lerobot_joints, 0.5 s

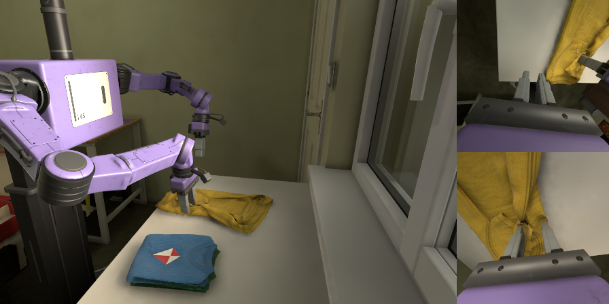R joints 59 26 96 99 -89 -95 -69, 436 -7 782, 3 14 -99, -17 -98 -14, 36. L joints 73 72 96 124 -66 -87 -104, 409 220 884, 0 -24 -97, 0 -97 24, 18. Torso joints 744. Base. Camera 723 -786 1258, -18 93 -33, 98 20 1
{"right_j1.pos": 59.0, "right_j2.pos": 25.7, "right_j3.pos": 96.2, "right_j4.pos": 99.2, "right_j5.pos": -89.3, "right_j6.pos": -94.5, "right_j7.pos": -69.1, "right_grip.pos": 39, "left_j1.pos": 72.7, "left_j2.pos": 72.2, "left_j3.pos": 95.6, "left_j4.pos": 124.0, "left_j5.pos": -66.4, "left_j6.pos": -86.8, "left_j7.pos": -104.2, "left_grip.pos": 19, "t1.pos": 743.8, "forward.pos": 0.0, "left.pos": 0.0, "turn_left.pos": 0.0}

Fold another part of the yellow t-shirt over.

{"right_j1.pos": 58.3, "right_j2.pos": 28.0, "right_j3.pos": 97.1, "right_j4.pos": 100.9, "right_j5.pos": -89.3, "right_j6.pos": -94.9, "right_j7.pos": -69.7, "right_grip.pos": 39, "left_j1.pos": 72.7, "left_j2.pos": 72.2, "left_j3.pos": 95.6, "left_j4.pos": 124.0, "left_j5.pos": -66.3, "left_j6.pos": -86.9, "left_j7.pos": -104.2, "left_grip.pos": 19, "t1.pos": 743.4, "forward.pos": 0.0, "left.pos": 0.0, "turn_left.pos": 0.0}
